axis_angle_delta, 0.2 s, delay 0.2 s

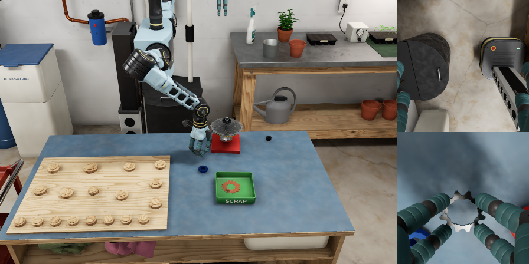R 269 -452 42, 0 0 -100, 55 84 0, 24, tips 19 -20 131, 19 20 131, -19 20 131, -19 -20 130. L 383 421 397, 0 0 -100, 0 -100 0, 112, tips 19 66 131, 19 -66 131, -19 -66 131, -19 66 131. Base. Camera 277 -1733 1031, -1 82 -57, 100 1 0

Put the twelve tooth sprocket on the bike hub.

right position: 0.0 0.1 3.5; rotation: 0.00 0.02 1.00 4.4; gripper: 0.9; thumb: 0.0 0.4 -0.1; index: 0.0 -0.6 -0.1; middle: 0.0 -0.7 -0.1; ring: 0.0 0.5 -0.1
left position: 0.0 0.0 0.0
